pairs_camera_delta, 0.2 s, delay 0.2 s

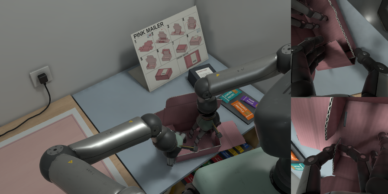R 276 148 1248, 22 54 81, -88 48 -8, 0, tips 0 -12 145, 23 84 142, 0 3 144, -23 79 144. L 121 207 1136, 27 31 91, -27 93 -24, 66, tips 0 43 145, 23 -41 147, 0 -41 146, -23 -41 147. Base. Camera 1059, 0 -67 -74

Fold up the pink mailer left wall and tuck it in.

R: position x=+3 y=+9 z=+5 rotation rx=+0.1 ry=+1.4 rz=-2.2 thumb thumb_x=+0 thumb_y=+26 thumb_z=-14 index index_x=+0 index_y=-6 index_z=+3 middle middle_x=+0 middle_y=-32 middle_z=-23 ring ring_x=+0 ring_y=-1 ring_z=+1 | L: position x=+1 y=-1 z=+9 rotation rx=-6.3 ry=-6.4 rz=+2.4 grip=-1 thumb thumb_x=+0 thumb_y=-1 thumb_z=+0 index index_x=+0 index_y=+0 index_z=+0 middle middle_x=+0 middle_y=+0 middle_z=+0 | base forward=+0 left=+0 turn_left=+0.0
